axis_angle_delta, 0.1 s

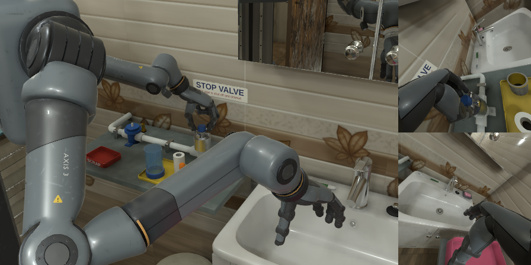R 389 -424 216, 1 1 -100, 100 0 1, 96, tips 17 -13 122, 29 106 123, 6 107 125, -18 107 121. L 567 182 125, 0 2 -100, -87 50 1, 32, tips 17 -22 124, 26 -71 125, 6 -71 124, -13 -40 66. Base. Camera -158 -917 819, 48 74 -48, 82 -57 -5

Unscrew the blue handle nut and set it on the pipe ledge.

right position: 0.0 0.0 0.0
left position: 0.1 0.2 0.1; rotation: -0.02 0.00 -1.00 20.0; gripper: 3.3; thumb: 0.0 0.0 0.0; index: 0.0 0.0 0.0; middle: 0.0 0.0 0.0; ring: 0.0 -0.1 -0.1
base: 0.0 0.0 0.0
